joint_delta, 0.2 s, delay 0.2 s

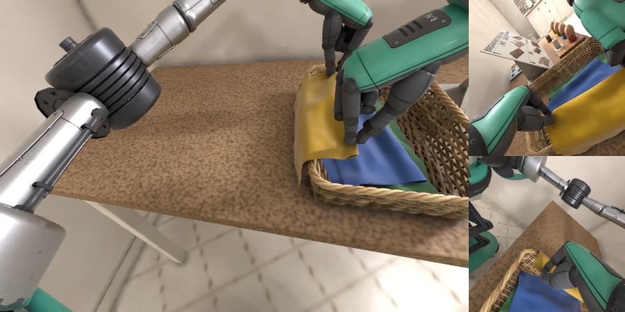R joints 121 44 -80 107 122 -72 -34, 471 -27 902, 0 0 -100, -14 99 0, 0, tips 15 40 125, 16 52 126, 6 45 62, -10 43 56, -22 42 51. L joints 116 17 -72 56 107 -80 -41, 664 4 904, 0 0 -100, -15 99 0, 0, tips 14 -40 126, 16 -53 126, 7 -45 63, -10 -42 56, -22 -42 51. Torso joints 81. Base. Head 22 28. Camera 243 34 1094, 59 33 -74, 35 -93 -14

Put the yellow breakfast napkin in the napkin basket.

R471550503516500495459500t501512496i502490496m500500500r500500500l500500500 L498454477463496526497500t502485496i502515495m500500500r500500500l501501501 B500500500 E500500
